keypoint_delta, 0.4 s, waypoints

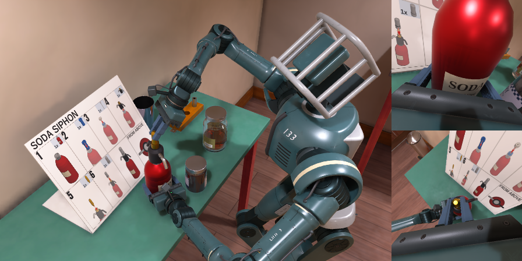R -130 792 874, -53 82 -24, -42 0 91, 17. L -137 1035 883, -48 17 86, 87 0 49, 93. Base. Camera 1914, 0 66 75, 100 0 0

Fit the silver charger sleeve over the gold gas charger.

R500499500505500492497500510 L500500500486500492515501509 B500500500
